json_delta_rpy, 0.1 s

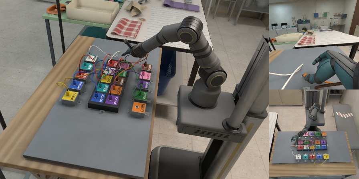R 513 -256 83, 70 -26 -67, -37 -93 -3, 23, tips 13 15 105, 13 64 105, 5 36 62. Base. Camera 345 915 780, 6 -77 -63, -99 -15 9

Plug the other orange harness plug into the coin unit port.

{"arm": {"position": {"x": -0.4, "y": 0.8, "z": -1.7}, "rotation": {"roll": 0.2, "pitch": 0.2, "yaw": 0.3}}}
